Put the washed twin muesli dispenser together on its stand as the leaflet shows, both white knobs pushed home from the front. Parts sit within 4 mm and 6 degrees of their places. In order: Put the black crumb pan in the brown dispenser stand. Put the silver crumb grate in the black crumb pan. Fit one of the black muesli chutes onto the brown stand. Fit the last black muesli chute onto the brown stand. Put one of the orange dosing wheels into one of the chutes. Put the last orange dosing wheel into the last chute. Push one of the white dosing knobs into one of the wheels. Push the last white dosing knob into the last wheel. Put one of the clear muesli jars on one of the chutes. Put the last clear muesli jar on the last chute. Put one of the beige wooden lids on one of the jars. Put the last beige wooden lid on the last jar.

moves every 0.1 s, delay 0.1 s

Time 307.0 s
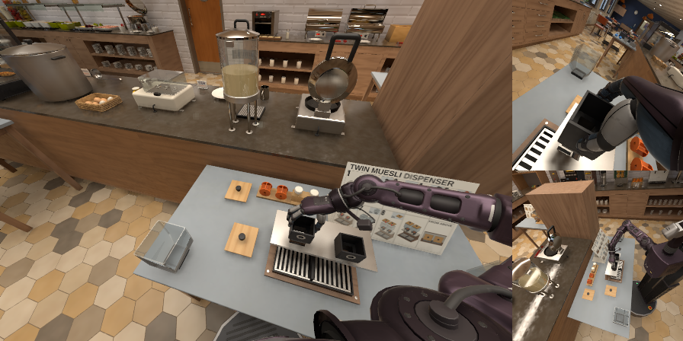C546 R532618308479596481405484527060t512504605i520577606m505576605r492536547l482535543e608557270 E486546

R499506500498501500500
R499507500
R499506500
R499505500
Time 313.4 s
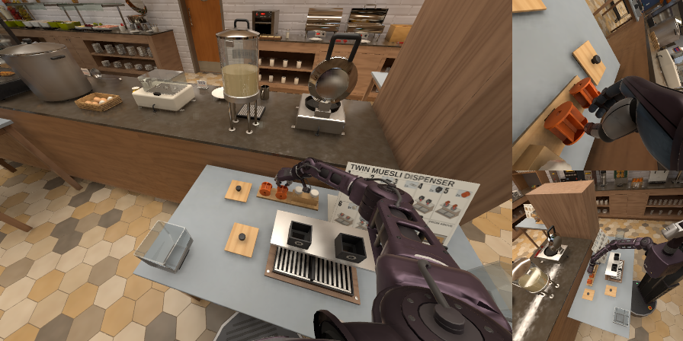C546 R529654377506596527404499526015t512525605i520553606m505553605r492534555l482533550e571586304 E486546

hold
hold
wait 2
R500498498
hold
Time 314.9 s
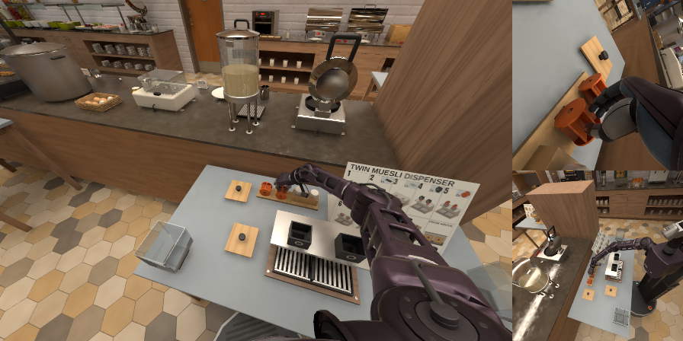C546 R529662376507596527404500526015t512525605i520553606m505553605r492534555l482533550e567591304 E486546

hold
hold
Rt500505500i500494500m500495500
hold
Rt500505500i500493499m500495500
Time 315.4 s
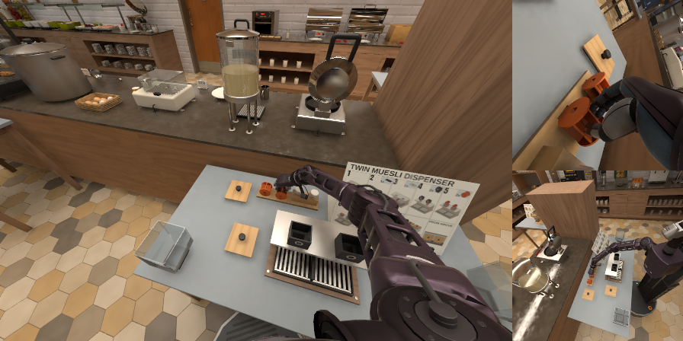C546 R529663376507596527404500526011t512527605i520551606m505551605r492534555l482533550e566591304 E486546

Rt500505500i500493499m500495500
Rt500505500i500494500m500495500
Rt500505500m500495500
Rt500504499i499498499m500499499
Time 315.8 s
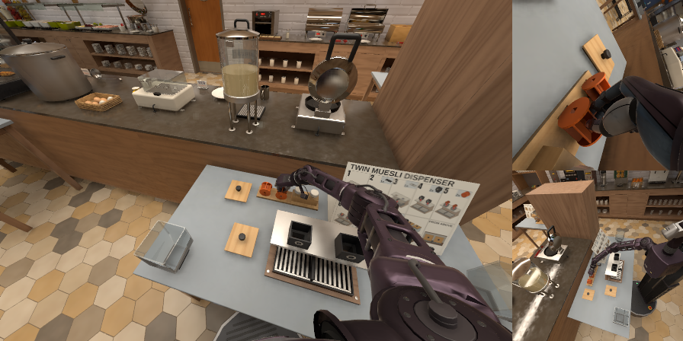C546 R529662376507596527404500526001t512532605i521545606m505545606r492534555l482533550e567591304 E486546

Rt501509496i498496497m500497497r500500498l500500499
Rt502515493i498493496m499495496l501500498
Rt502515494m499494497r500500497
Rl501500498
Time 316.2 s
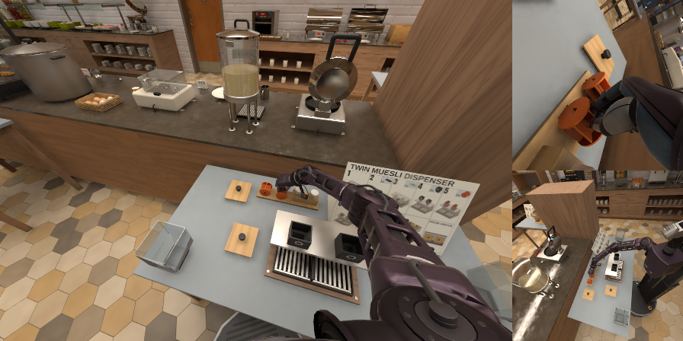C546 R529663376507596527404500527000t512533604i520544605m505545605r492534554l482533549e566591304 E486546

R499495499r500500498l500500498
R499490499r500500498l500500498
R500482499r500500498l500500498
R499477499
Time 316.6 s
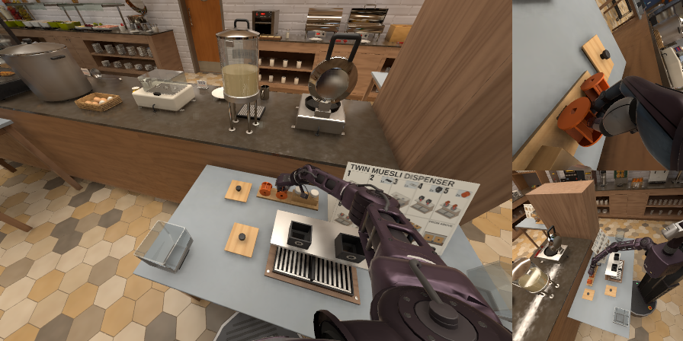C546 R528661376507596527404500526000t512534604i520544605m505545605r492534551l482533546e569589304 E486546

R500477499r500500498l500501498
R499480499
R499488499
Ri498492497r500501498l500501499
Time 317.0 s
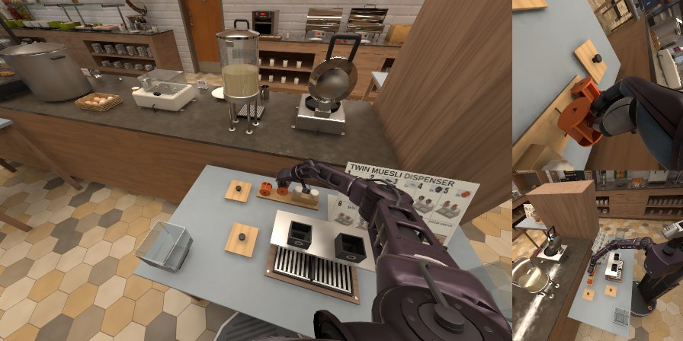C546 R529653376507596527404500527000t512534604i520544605m505545605r492534549l482534544e572585304 E486546

hold
hold
R497489496
R495478491i497493497r499501499l500501499
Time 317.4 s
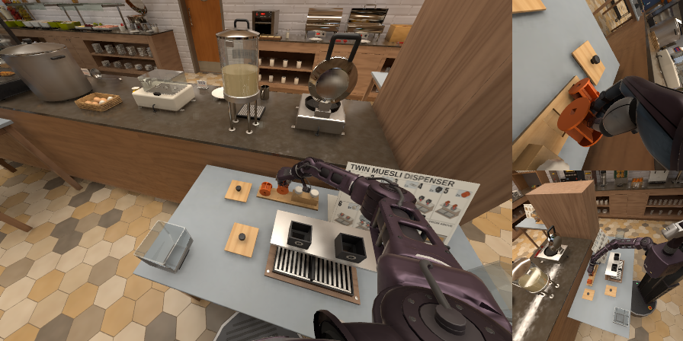C546 R528652376507596527404500526000t512533604i521543605m505545605r492535548l482535544e573584304 E486546

R491466485
R488460479
R486453475500496501500
R485451472501492502500
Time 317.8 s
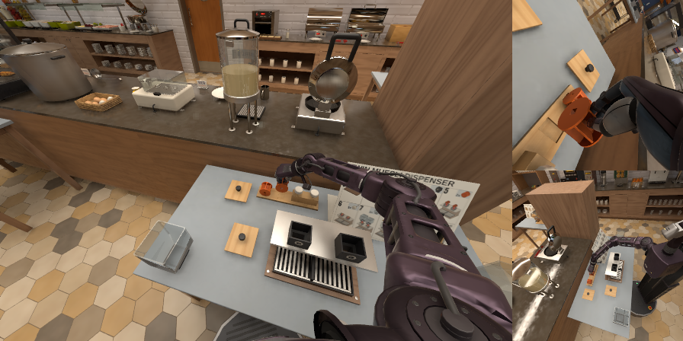C546 R525639370507596527404500526000t512533604i520544605m505545605r491535547l482536543e581576302 E486546

R485450471501488502500
R485451471501486502500
R486453473501485502500
R487457476501486503500
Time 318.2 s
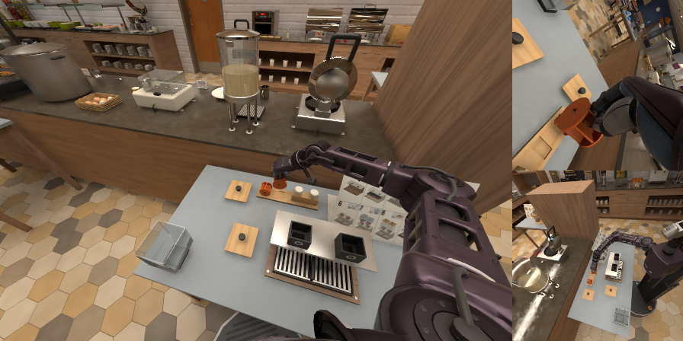C546 R519620360500595530401497511000t512533604i520544605m505545605r491535547l482536543e588568299 E486546

R488463479501488502500
R490470483500492502500
R492477486500495501500
R495484490
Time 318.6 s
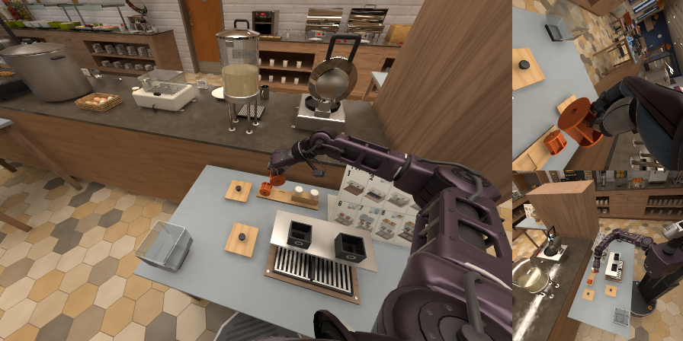C546 R515607353494595531400494497000t512533604i520544605m505545605r491535547l482536543e590565297 E486546

R497491494
hold
hold
hold
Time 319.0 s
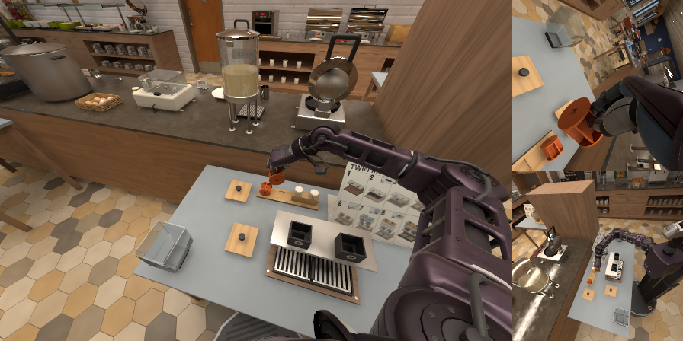C546 R515604351493595530400494496000t512533604i520544605m505545605r491535547l482536543e590564297 E486546

R498499499
B499500499
R499499499 B492499491
B480498475
B465497458
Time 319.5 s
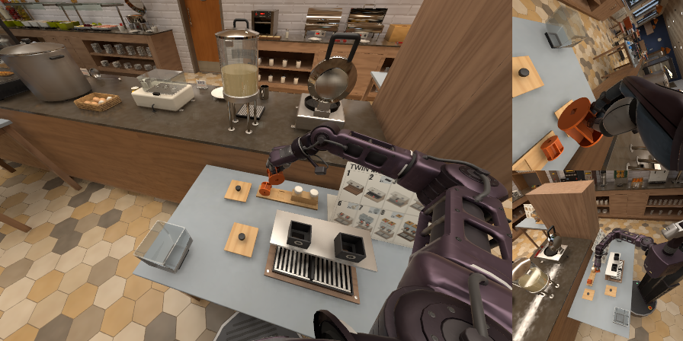C546 R515604350493595530400494496000t512533604i520544605m505545605r491535547l482536543e592564293 E486546

B452496443
B444495434
B441495430
B443496432
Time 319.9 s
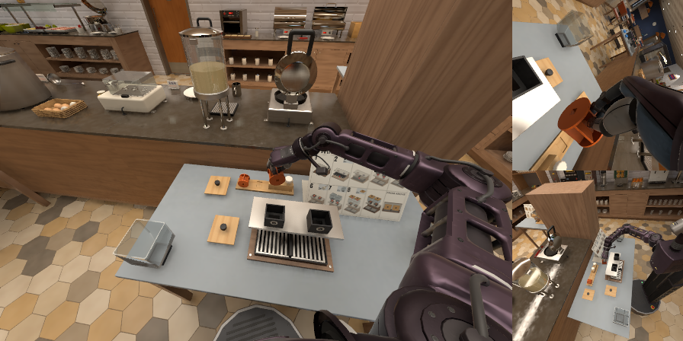C546 R515604350493595531400494496000t512533604i520544605m505545605r491535547l482536543e593564292 E486546

B450496440
B461497453
B474497469
B489499487
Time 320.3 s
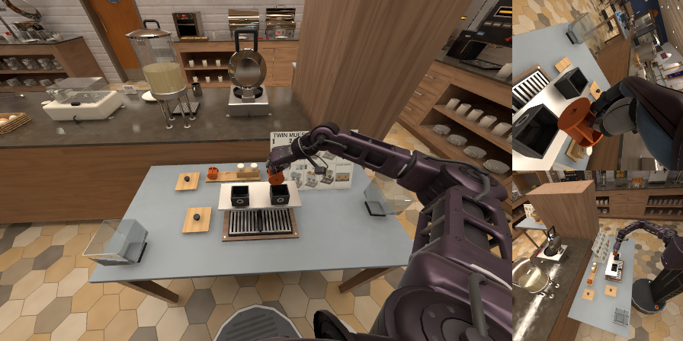C546 R514604351493595531400494496000t512533604i520544605m505545605r491535547l482536543e590564297 E486546

hold
hold
hold
hold
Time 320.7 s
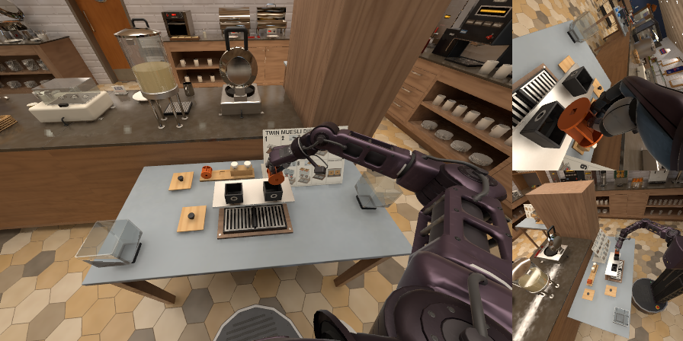C546 R514604351493595530400494496000t512533604i520544605m505545605r491535547l482536543e590564297 E486546

hold
hold
hold
R499501500
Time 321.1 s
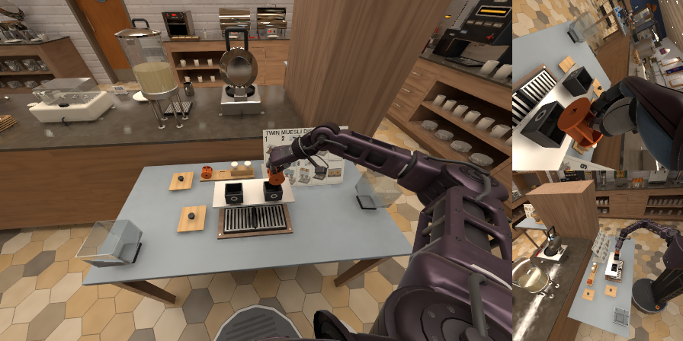C546 R514604351493595530400494496000t512533604i520544605m505545605r491535547l482536543e590564297 E486546

R498508500
R496516501500499500500
R496520501
R497517501
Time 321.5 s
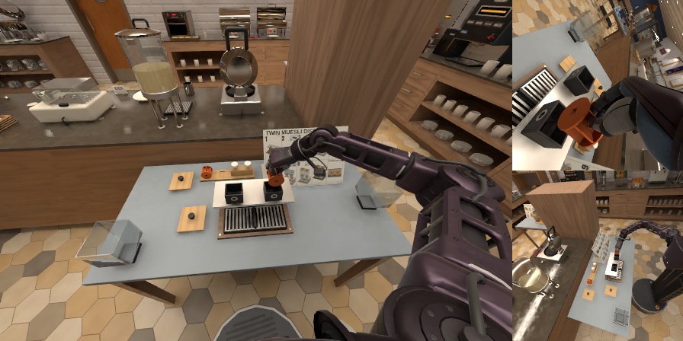C546 R514608351493595530400494496000t512533604i520544605m505545605r491535547l482536543e589566298 E486546

R498510500
hold
hold
hold
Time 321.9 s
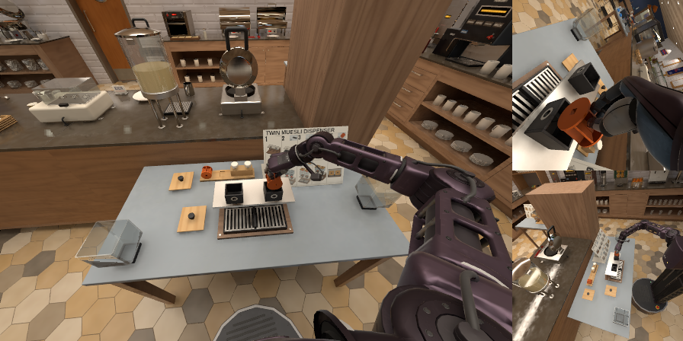C546 R513612352493595530400494495000t512533604i520544605m505545605r491535547l482536543e589567298 E486546

R499501498500499500500
R499503498499499501500
R499504498499499502500t501513495i498492497r500501500
R499504499
R499505499
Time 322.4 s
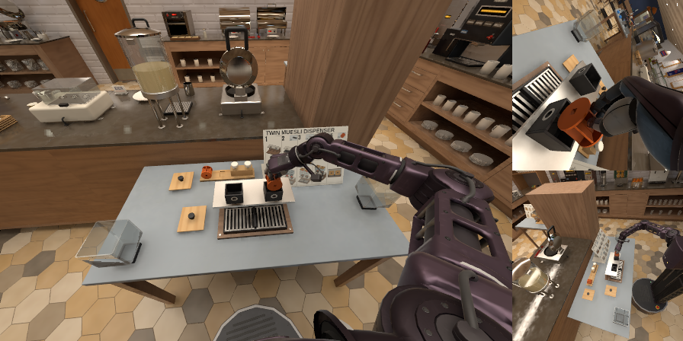C546 R513613351491595529400492494000t512533604i519544605m505545605r491536547l482536543e589568298 E486546

R499505499
R499505499
R499505499
hold
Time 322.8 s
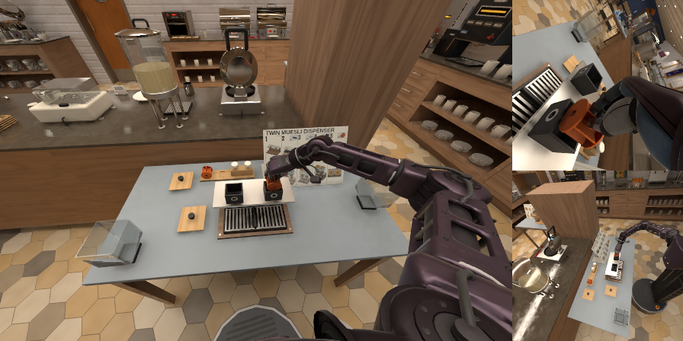C546 R513615351491595529400492494000t512534604i519544605m505545605r491536547l482536543e588569298 E486546

hold
hold
R499496500
R499491500
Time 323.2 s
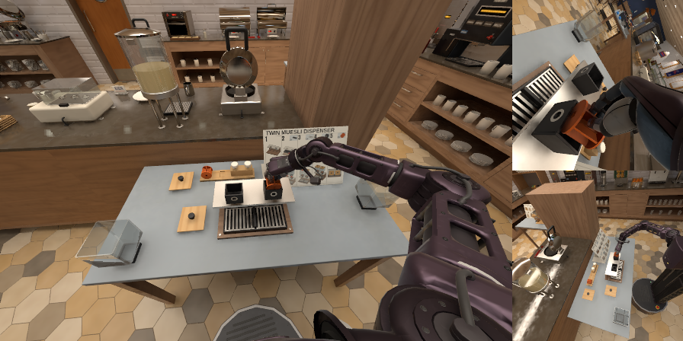C546 R513615351491595529400492494000t511534604i519544605m505545605r491536547l482536543e588569298 E486546

R499488500
R499488499
R499492499
hold
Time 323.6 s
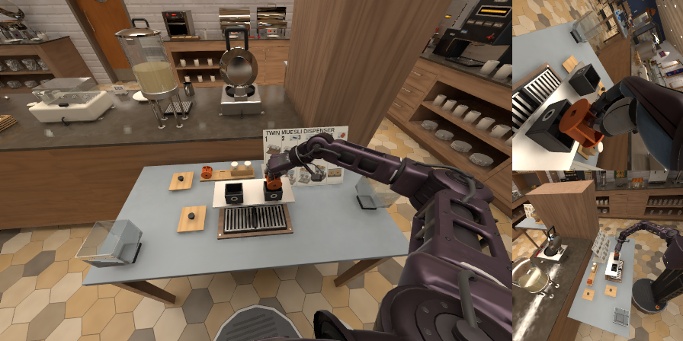C546 R513611351491595529400492494000t511534604i519544605m505545605r491536547l482536543e589567298 E486546

R499498499
hold
hold
R499500499497501500500
R499500500494501500500
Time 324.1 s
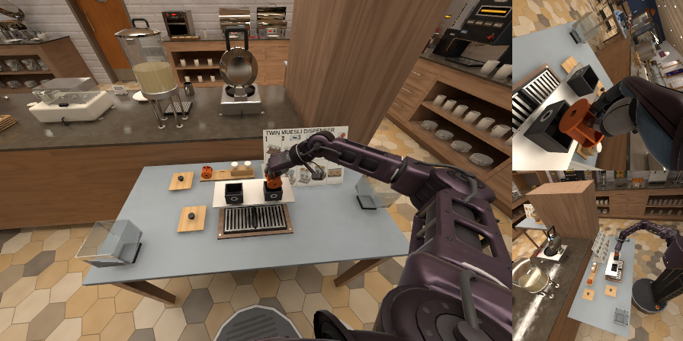C546 R513611351491595529400492494000t511534604i519544605m505545605r491536547l482536543e589567298 E486546

R499500501492502500500
R499501501493502500500
R499503500
R499505499498501499500
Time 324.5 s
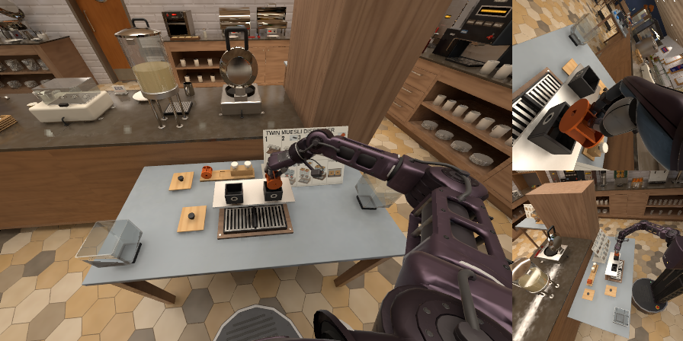C546 R513611352491598520400492497000t511534604i519544605m505545605r491536547l482536543e587568299 E486546

R499505499
R499505499
R499504499
R500505499
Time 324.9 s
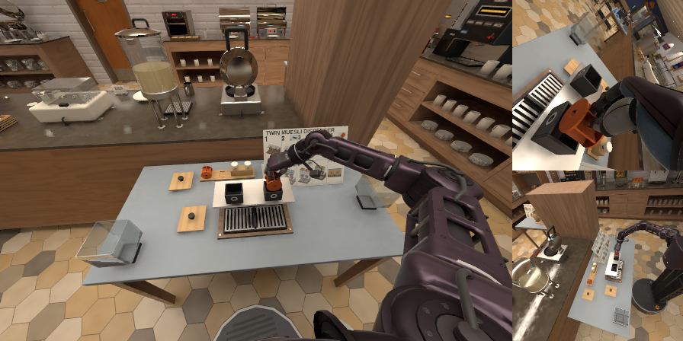C546 R513614352492598519400492498000t511534604i519544605m505545605r491536547l482536543e586568300 E486546

R500505499
R499504499t503513495i498491496
R499502499
hold
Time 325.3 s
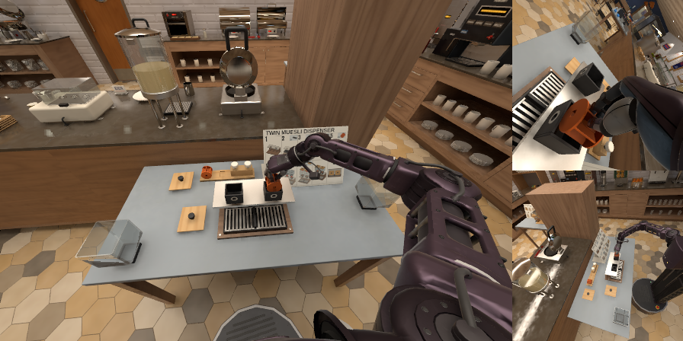C546 R513615352492598519400492498000t512533604i519544605m505545605r491536547l482536543e586569300 E486546

hold
hold
R499505499
R499510499
R499515499
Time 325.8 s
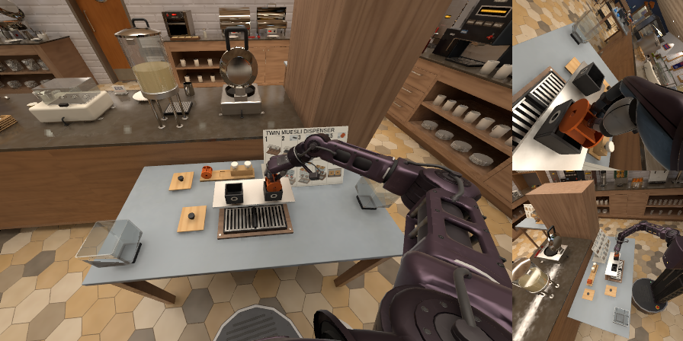C546 R513617352492598519400492498000t512533604i519543605m505545605r491536547l482536543e586570300 E486546

R499516499
R499516498
R499513499
R499510499
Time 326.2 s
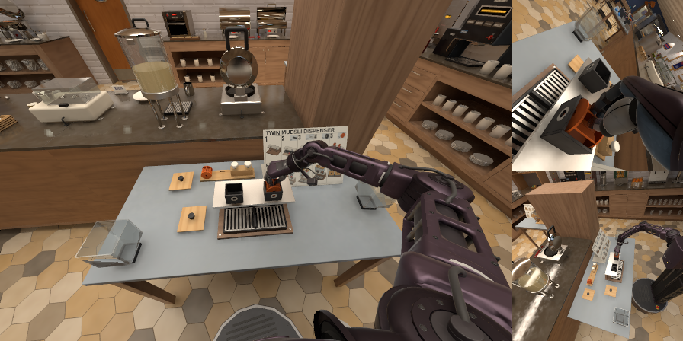C546 R513623351492598519400492498000t512533604i519543605m505545605r491536547l482536543e585572299 E486546

R499507499
R499504499
R499502499
hold
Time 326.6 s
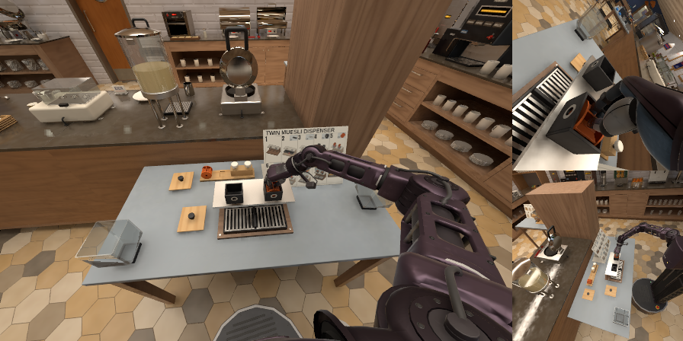C546 R513626352492598519400492498000t512533604i519543605m505545605r491536547l482536543e585573299 E486546

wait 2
Rt501507498i499496498m500497499
Rt500501500i500499500m500499500
Rt500498500i500502500m500502500
Rt500496500i500504500m500504500
Rt501494500i500508500m500507500r500500501l500500501
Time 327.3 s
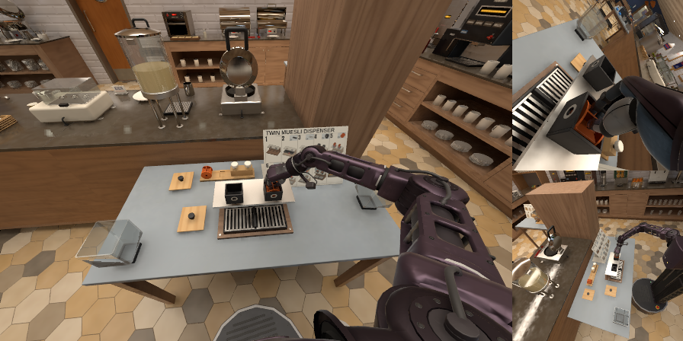C546 R513626352492598519400492498003t511531604i519546605m505547605r491536547l482536543e585573300 E486546

Rt501494500m500505500r500497503l500498504
Rt501497500r500499504l500499503
Ri501501500r500498504l501498504
R499497499i501500500r500500505l500500502
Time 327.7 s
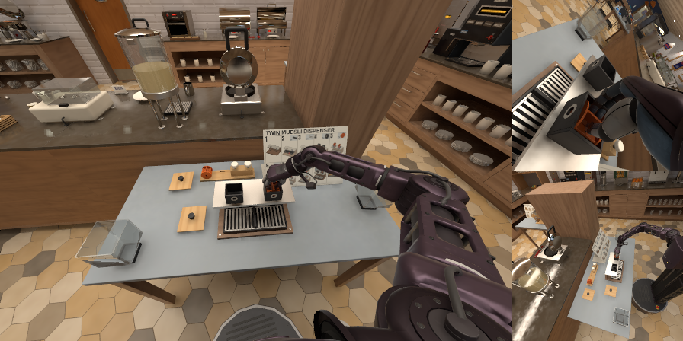C546 R513626352492598519400492498013t512526604i519552606m505552605r491534551l482534546e585573299 E486546

R499493499
R500486499l500500501
R499479499r500500502l500500501
R501477502
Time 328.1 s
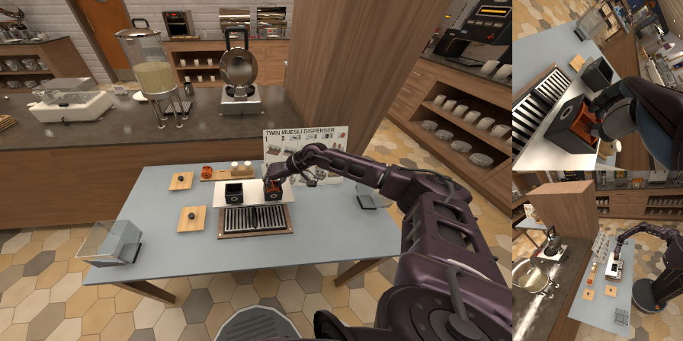C546 R513621352492598519400492498013t512526604i520552606m505552605r491534555l481534548e586572299 E486546

R505480508500501500500l500500501
R510483515501503500500
R512486519502505499500
R510489517502506498500l501500501
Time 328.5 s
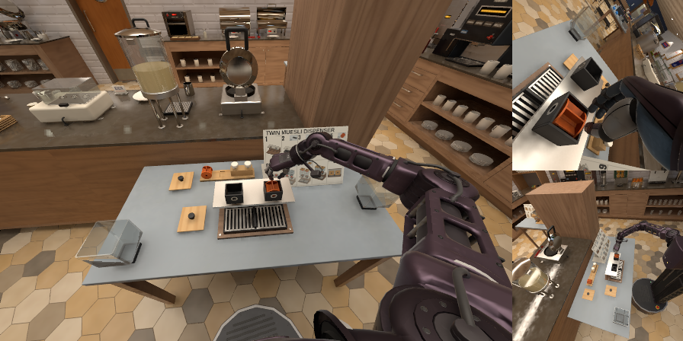C546 R517614357493598521400492501013t512526604i520552606m505552605r491534556l481534549e586569300 E486546

R507493511502506498500
R503496505501505498500
Rl500499500
R500499500
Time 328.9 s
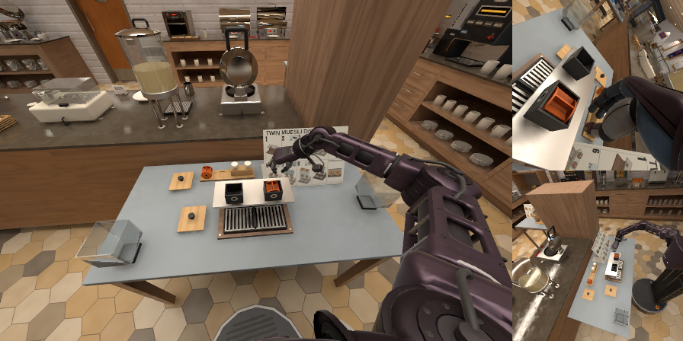C546 R519613360496597522400495508013t512526604i520552606m505552605r491534556l482534550e586568300 E486546

Rl500499500
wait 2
B506503507
B517509518
B531517531
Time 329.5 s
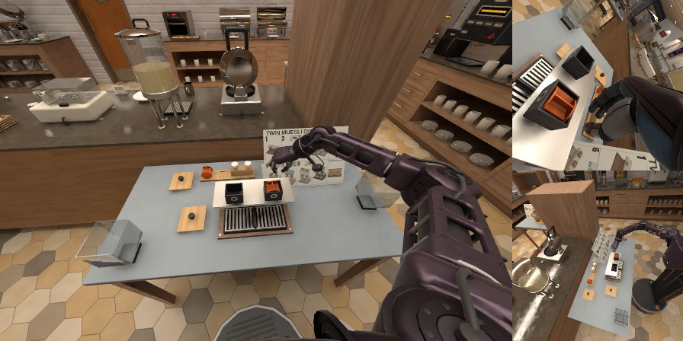C546 R518612361496597523400494508013t512526604i520552606m505552605r491534556l482533550e583568304 E486546

B541524542
B549529552
B553531557
B556533560
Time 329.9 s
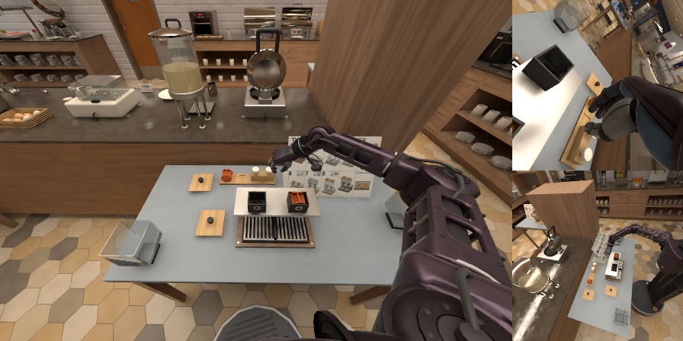C546 R518613360497597522400495508013t512526604i520552606m505552605r491534556l482533550e581568305 E486546

B555532558
B551530554
B543525545
B532519534
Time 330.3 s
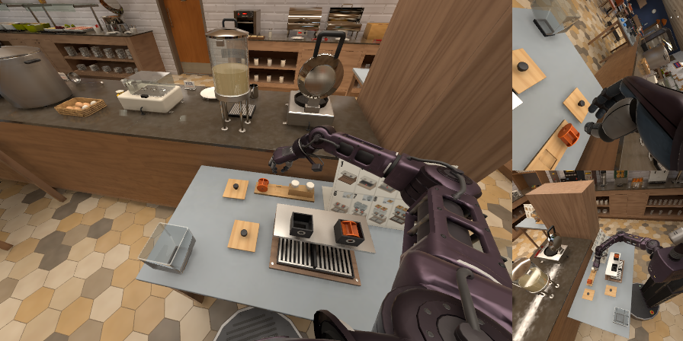C546 R519613360497598522400495508013t512526604i520552606m505552605r491534556l482533550e584568302 E486546

B521512522
hold
hold
hold
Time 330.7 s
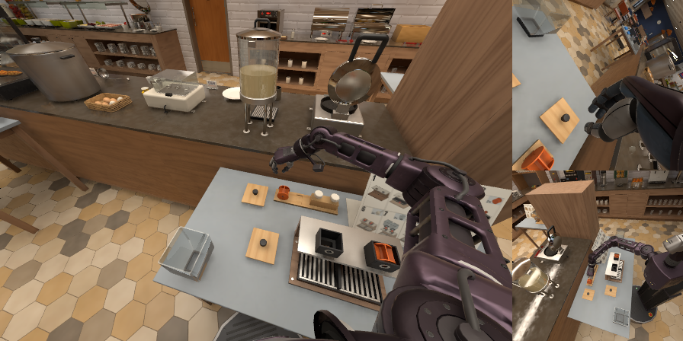C546 R520613359497597522400495508013t512526604i520552606m505552605r491534556l482533550e588567299 E486546

hold
hold
hold
hold
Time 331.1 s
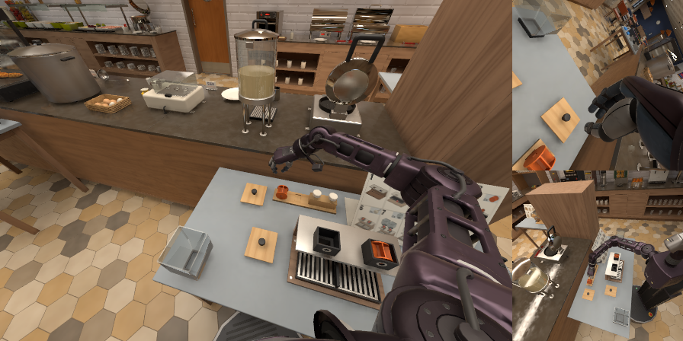C546 R519613360497597522400495508013t512526604i520552606m505552605r491534556l482533550e586568300 E486546

hold
R502509503501502499500t500499500i500501500m501501500
R504520508501504499500
R508533513502506498500
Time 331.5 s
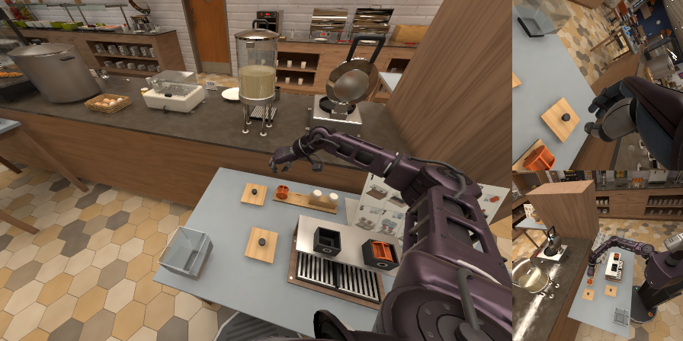C546 R519615361498597523401496509014t512526604i520552606m505553605r491534556l482533550e585569301 E486546

R510539517502508498500
R512546519503508497500
R513549520502508497500
R513548519502507497500
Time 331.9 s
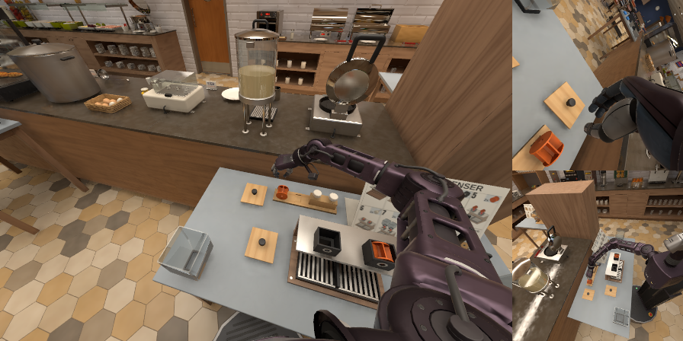C546 R524631368503597525402498519015t512525604i520553606m506553605r491534556l482533550e581576302 E486546

R511545518502506498500
R509538515502504498500
R507532511502503499500
R504523507
